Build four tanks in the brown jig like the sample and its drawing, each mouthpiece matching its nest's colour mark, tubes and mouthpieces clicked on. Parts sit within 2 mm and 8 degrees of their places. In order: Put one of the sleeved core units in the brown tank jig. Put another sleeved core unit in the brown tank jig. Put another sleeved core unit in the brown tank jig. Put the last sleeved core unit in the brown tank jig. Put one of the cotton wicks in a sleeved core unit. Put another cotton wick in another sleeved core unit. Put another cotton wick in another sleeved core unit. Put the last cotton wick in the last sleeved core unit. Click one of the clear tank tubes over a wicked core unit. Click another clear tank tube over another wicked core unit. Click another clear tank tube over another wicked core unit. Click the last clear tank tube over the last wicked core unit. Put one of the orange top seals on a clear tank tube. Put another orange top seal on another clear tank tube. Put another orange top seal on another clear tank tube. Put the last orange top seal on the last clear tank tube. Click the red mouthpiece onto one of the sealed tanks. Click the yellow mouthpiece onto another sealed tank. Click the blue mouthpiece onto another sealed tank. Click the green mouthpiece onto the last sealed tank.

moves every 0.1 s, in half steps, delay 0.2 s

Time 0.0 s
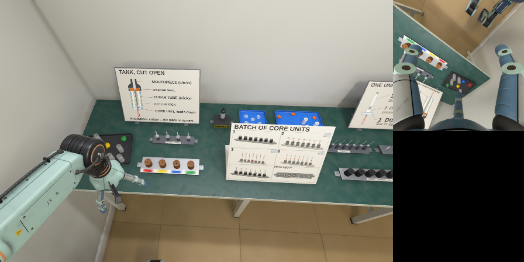C557 R431673309500600501400500491142t500418647i571541647m429541647e411586227

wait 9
R496500501t500501500i499500500m501500500
R482498509500504500500t500512500i490494500m510494500
R465494520500506500500
R446492531500508500500t500510499i491495499m509495499
R434490536498512501500t500507499i491495499m509495499
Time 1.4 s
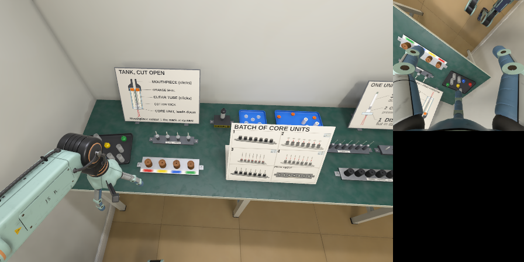C557 R427672311500600501400500494128t500428647i562536647m438536647e412586228

R441490531498510501500t500506500i490495500m510495500
R457494523500508500500t500505500i490494500m510494500
R478498510t500506500i489494500m511494500
Rt500507500i490494500m510494500
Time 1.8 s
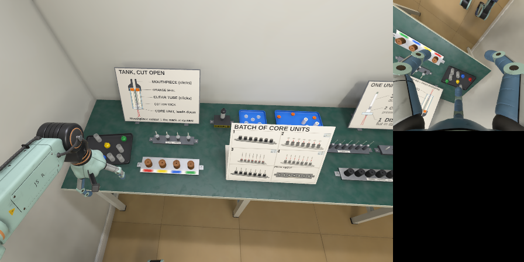C557 R415670317501600500400501501105t500436647i551530647m449530647e412587233

R500500500t500508500i490494500m510494500
Rt500509500i490494500m510494500
Rt500509500i490494500m510494500
Rt500509500i490494500m510494500
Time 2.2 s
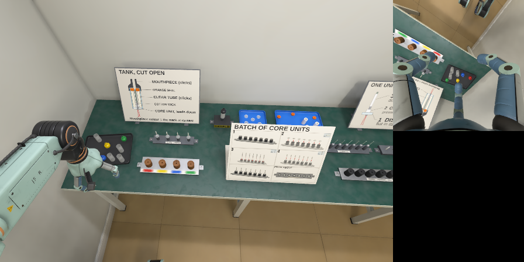C557 R414670318500600500400500502080t500446646i539523647m461523647e412587233

Rt500511500i490494500m510494500
Rt500512500i489494500m511494500 B501497499
Rt500512500i489494500m511494500 B503493498
Rt500512500i489494500m511494500 B505488497
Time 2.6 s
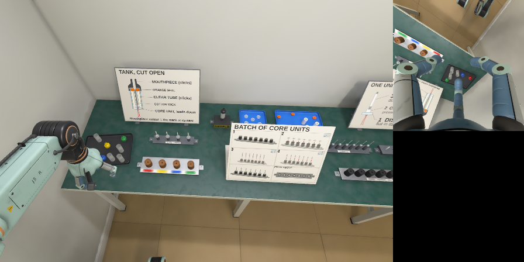C557 R414670318500600500400500502052t500460647i527515647m473515647e413587234

Rt500512500i495497500m505497500 B507484496
Rt500512500i495497500m505497500 B509481495
Rt500507500i498499499m502499499 B510478494
Rt500506497i488493495m512493495 B511475493
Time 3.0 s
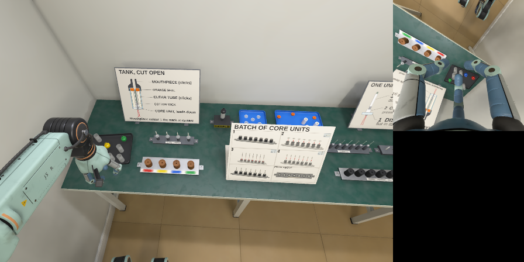C557 R422670321500600500400500503028t500475647i518510647m483510647e419587237

Rt500503500i499499500m501499500 B512472493
Rt500506498i494496497m506496497 B513470492
Rt500513495i487492492m513492492 B514468491
Rt500499500i501501500m499501500 B515466491
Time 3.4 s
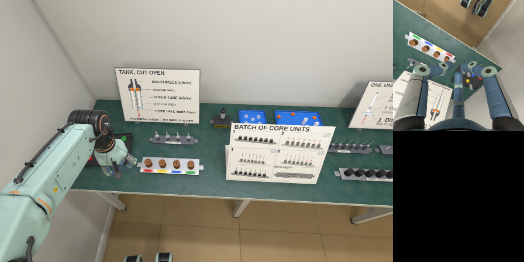C557 R436670327500600500400500505014t500481645i512507645m488507645e431587243

Rt500496503i508505504m492505504 B516464491
B516463490
B517462490
B517462490
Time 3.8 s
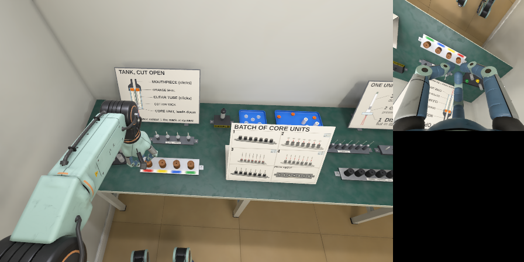C557 R454670335500600500400500508017t500482646i513508646m487508646e446587251

B516462490
B516463490
B516463490
B515465491
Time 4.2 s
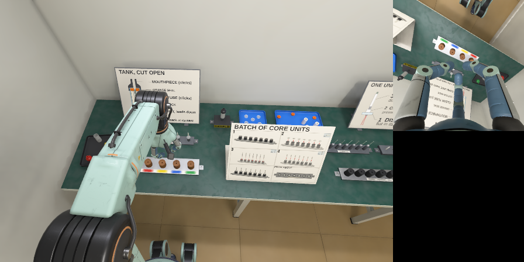C557 R473670342500600500401500511020t500482647i515509646m485509646e463587259

B515467491
B514469492
B512472493
B511475493
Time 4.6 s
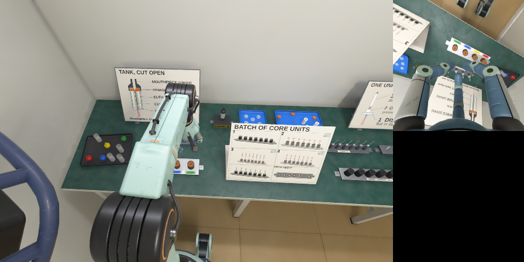C557 R491670348500600500401500514020t500482647i515509646m485509646e478587265

B510477494
B509481495
B507484496
B505488497
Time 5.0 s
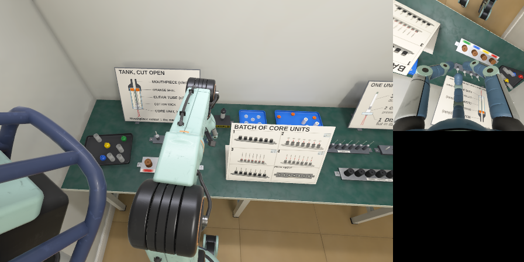C557 R503670352500600500401500516020t500482647i515509646m485509646e489587269

B503492498
hold
hold
hold
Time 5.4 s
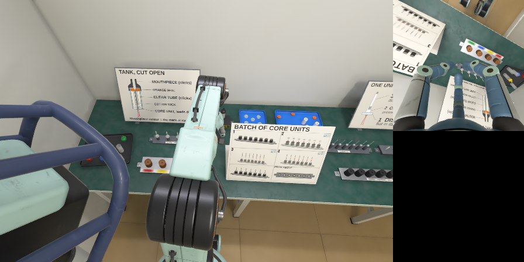C557 R507670353500600500401500516020t500482647i515509646m485509646e493587270

hold
hold
R483506513500502500500
R463514527500506500500
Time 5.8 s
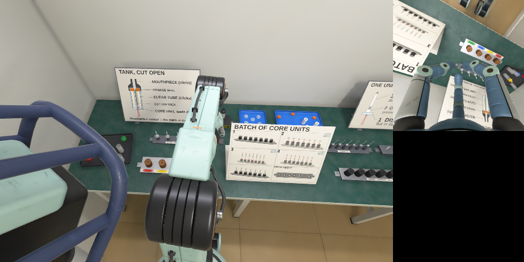C557 R507670353500600500401500516020t500482647i515509646m485509646e492587270

R444524543500510500500
R429532555500512500500
R422536560500512500500
R422538560503512501500
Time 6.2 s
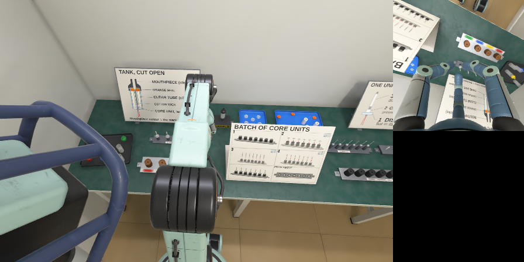C557 R495675362501600499403501523020t500482647i515509646m485509646e492589279

R420540560503514501500
R422540560501514502500
R422544560501512502500
R422548560503512501500
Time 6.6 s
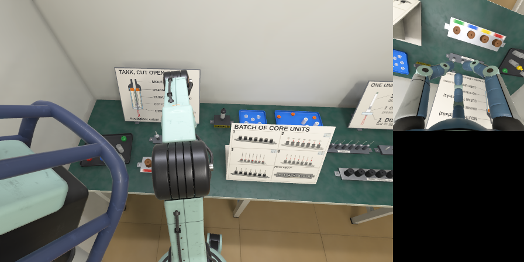C557 R478684375501600499405501532020t500482647i515509646m485509646e489595293

R423552557503514501500
R427554556503514501500
R431558554503514501500
R432564552501514502500
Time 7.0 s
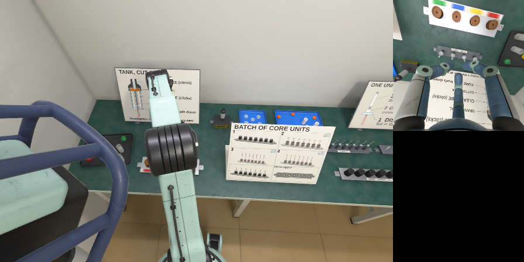C557 R461695387501600500409501542020t500482647i515509646m485509646e481604308

R439572547501512502500
R447578541503512501500
R464574529503512501500
R479564517503508501500
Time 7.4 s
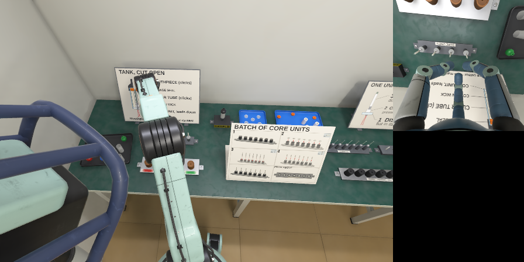C557 R448710397501600499414501550020t500482647i515509646m485509646e473617321

R492546507503504501500
R499528503
R500512500500502500500
R500506500
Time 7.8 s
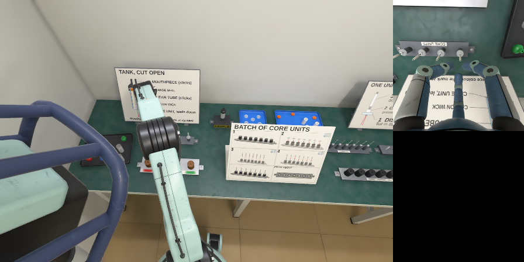C557 R445721400500600500416500554020t500482647i515509646m485509646e471623325

hold
hold
hold
R499502496
R498504494
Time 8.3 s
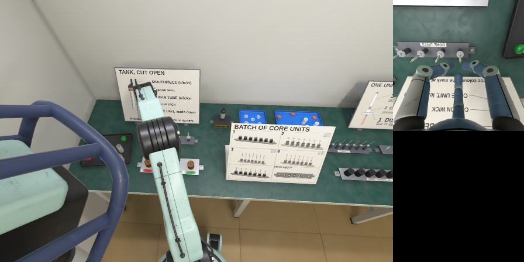C557 R445722400500600500416500555020t500482647i515509646m485509646e471624325

R496504495
R496506495
R499510496
R499514498
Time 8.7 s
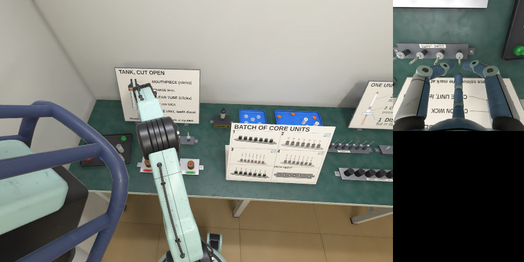C557 R444723399500600500416500555020t500482647i515509646m485509646e471623325

R500520500
R500526500
R500528500
R500526500
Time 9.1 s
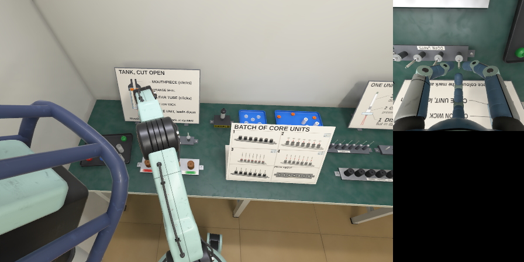C557 R444727398500600500416500555020t500482647i515509646m485509646e470625326

R500520500
R500514500
R500508500
hold
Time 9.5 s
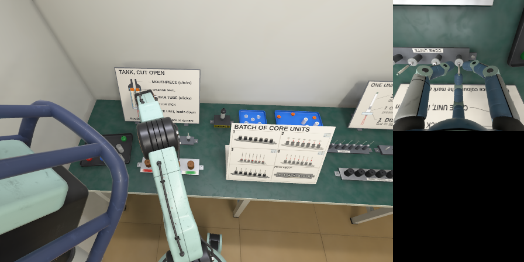C557 R444732398500600500416500555020t500482647i515509646m485509646e470627327

hold
R500500500
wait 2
Rt500505500i496498500m504498500
hold
Rt500505500i496498500m504498500
Rt500505500i496497500m504497500
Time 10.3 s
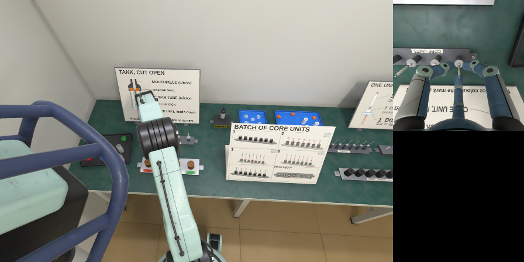C557 R444732398500600500416500555016t500484647i514508646m486508646e470627327

Rt500505500i496497500m504497500
Rt500505500i496497500m504497500
Rt500505500i496498500m504498500
Rt500501500i499500500
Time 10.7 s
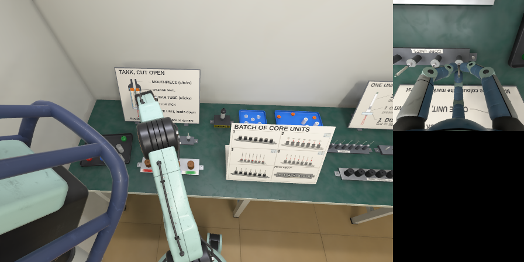C557 R444732398500600500416500555004t500491647i509505647m491505647e470627327

Rt500503498i495497497m504498497
Rt500504497i493496496m506496496
R500494500i494496496m505497496
R500480500
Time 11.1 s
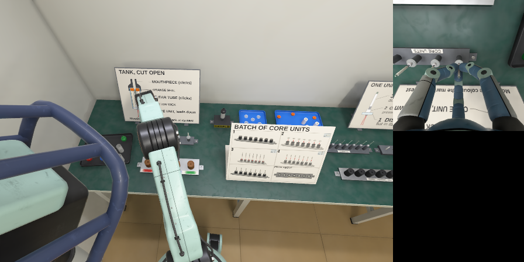C557 R444732398500600500416500555001t500492647i508505647m492504647e470627327

R500470500
R500466500i495497497
R498462488
R494460468
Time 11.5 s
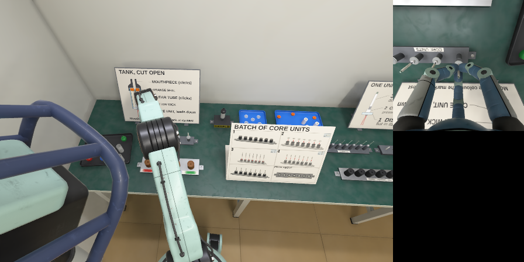C557 R444727398500600500416500555000t500492646i508504646m492504646e470624325

R488464440
R483470415
R480480401
R477488395
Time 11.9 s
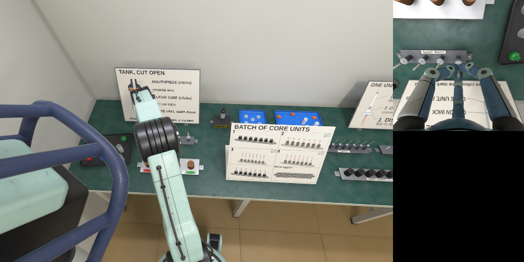C557 R442719389500600500416500555000t500492646i508504646m493504646e471613316

R480500403
R484510418
R488516445
R495520476
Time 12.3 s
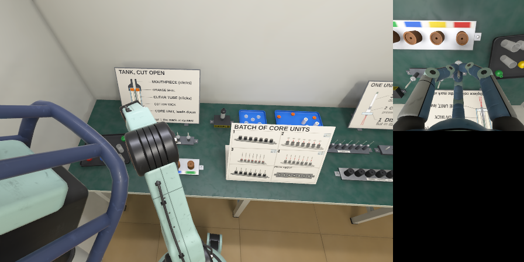C557 R438718367500600501416500555000t500492646i508504646m493504646e472604305

R500518494
R500510500
R500504500
hold
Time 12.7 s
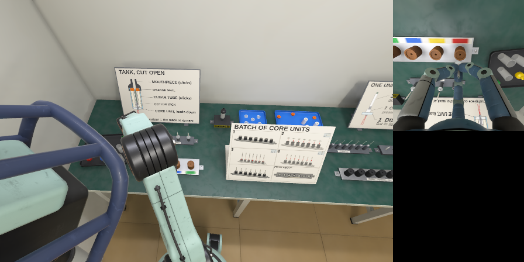C557 R437722362500600500416500555000t500492646i508504646m493504646e471604305

hold
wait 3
R497506497498500501500
R493512494494500500500
R494512496m504498498
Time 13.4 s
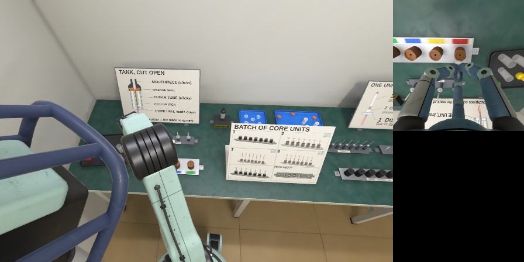C557 R436722362500600499416500555000t500492646i508504646m493504646e471604305

R497510499
R500510500
R500512500
R500516500
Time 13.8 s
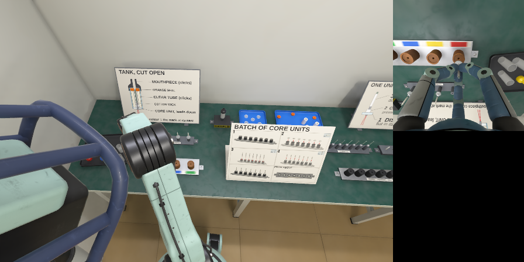C557 R436725361500600497416502555001t500492646i508504646m492504646e470606307

R500522500
R500524500
R500522500
R500516500
